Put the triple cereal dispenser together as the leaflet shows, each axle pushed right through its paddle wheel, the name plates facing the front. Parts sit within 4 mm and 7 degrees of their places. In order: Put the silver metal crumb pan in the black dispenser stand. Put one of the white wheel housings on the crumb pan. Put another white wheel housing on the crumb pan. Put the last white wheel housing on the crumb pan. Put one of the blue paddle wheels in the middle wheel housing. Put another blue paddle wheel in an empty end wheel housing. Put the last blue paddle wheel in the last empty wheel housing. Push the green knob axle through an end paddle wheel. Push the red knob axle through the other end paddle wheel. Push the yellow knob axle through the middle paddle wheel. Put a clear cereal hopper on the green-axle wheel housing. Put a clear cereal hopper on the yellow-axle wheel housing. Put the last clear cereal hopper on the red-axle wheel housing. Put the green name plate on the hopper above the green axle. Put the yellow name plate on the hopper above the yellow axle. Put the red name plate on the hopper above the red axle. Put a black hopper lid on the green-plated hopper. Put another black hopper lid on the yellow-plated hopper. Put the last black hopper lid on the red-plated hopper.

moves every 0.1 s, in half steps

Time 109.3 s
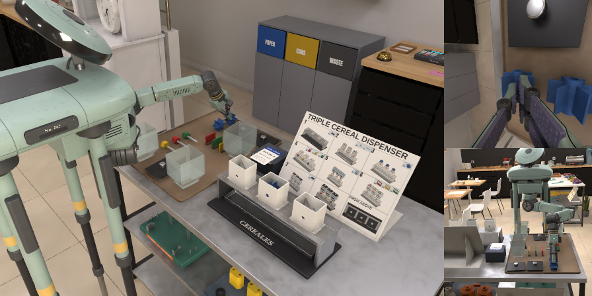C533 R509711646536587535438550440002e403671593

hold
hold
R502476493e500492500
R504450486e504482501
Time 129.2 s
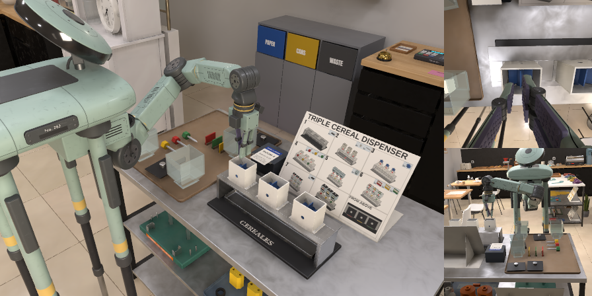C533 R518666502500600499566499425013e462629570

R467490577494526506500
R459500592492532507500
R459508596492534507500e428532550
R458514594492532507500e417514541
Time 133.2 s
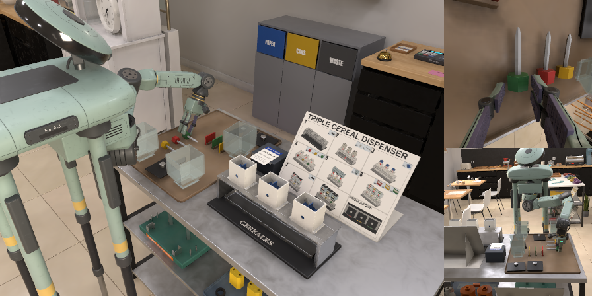C533 R460717618464586465438450439040e408647590

hold
hold
hold
hold
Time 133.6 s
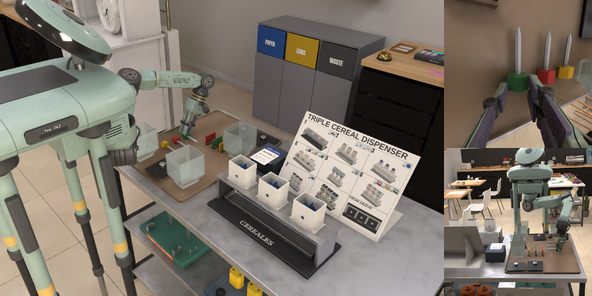C533 R460717618464586465438450439031e408647590

hold
hold
hold
hold
hold
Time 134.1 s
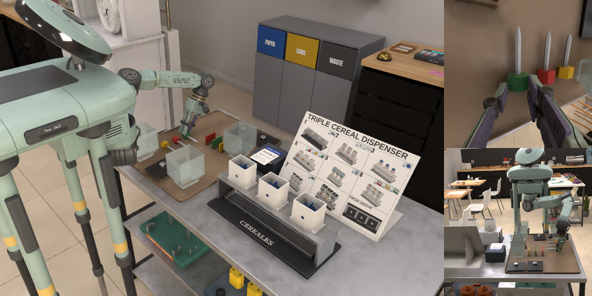C533 R460717618464586465438450439030e408647590

R504476492
R509452482
R521436461
R532432438500500500500
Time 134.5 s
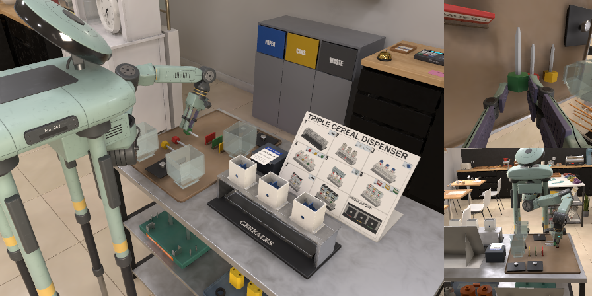C533 R463706612464587465438450439030e407642589

R539432423
R542438418
R543442416e514458485
R546446411e520458483
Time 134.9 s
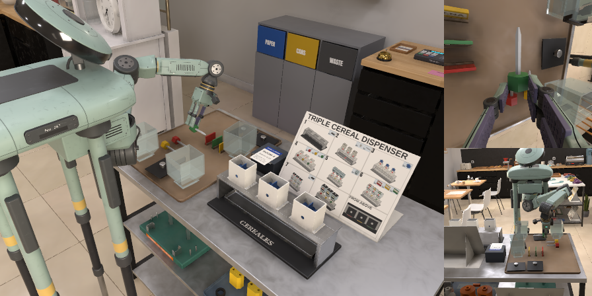C533 R472693594464587466438451439030e409632586

R548450410e522464484
R548454410500498500500e523484492
R548456410504490501500e521496499
R547458408507482502500e524502502
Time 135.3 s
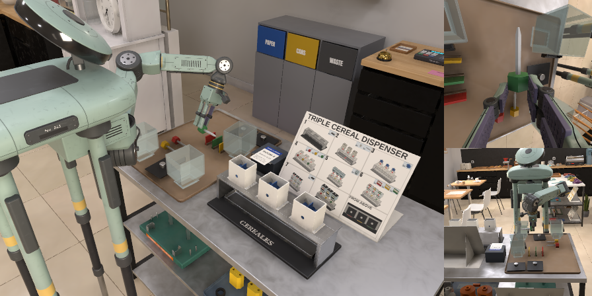C533 R483683574465588467441452435030e414627583

R547458408511476502500e528502501
R549462407514474504500e535510505
R550462405516472503500e545506502
R550464405515472501500e550502498
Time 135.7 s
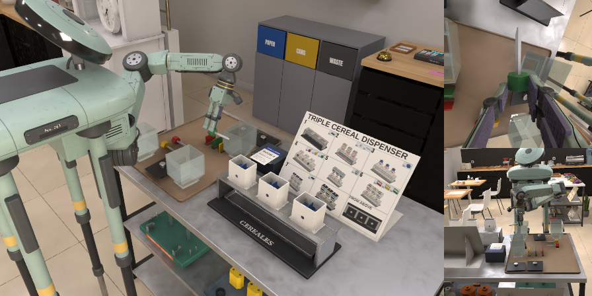C533 R493674554470591471456460419030e421628584

R550466405515470501500e557500493
R550468405515470501500e561496488
R551470402515470499500e571500486
R551470402513472500500e577506484
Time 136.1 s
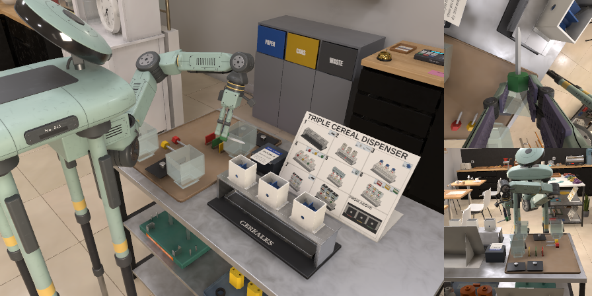C533 R505667533475594476475470408030e435627581

R550472405513472500500e581504477
R549476407513470500500e578496467
R549476403514470497500e579496460
R551476402514470497500e584498455
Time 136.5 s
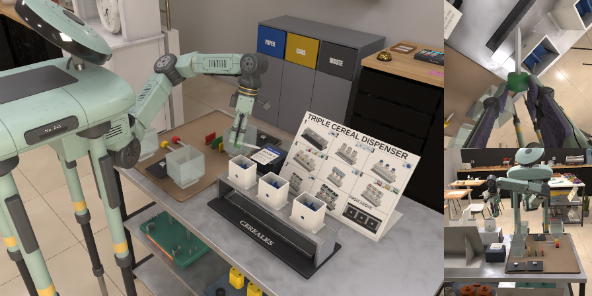C533 R515662512480596481496480402030e453627574

R550480405512470498500e581496447
R551482402511468496500e583500440
R549486403511470496500e574494433
R553486400511470496500e574496424
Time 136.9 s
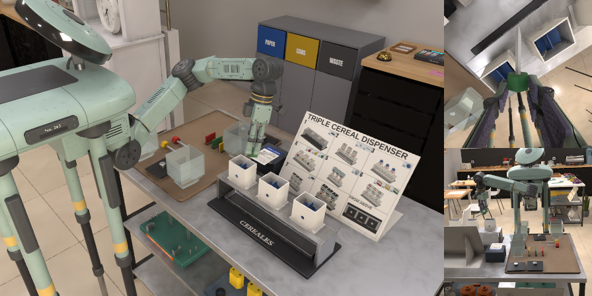C533 R527658490485598486519489402030e471626561

R553490402511470496500e565490417
R552494404509470495500e560494414
R553496402510468492500e558500409
R553502402510468492500e549496403
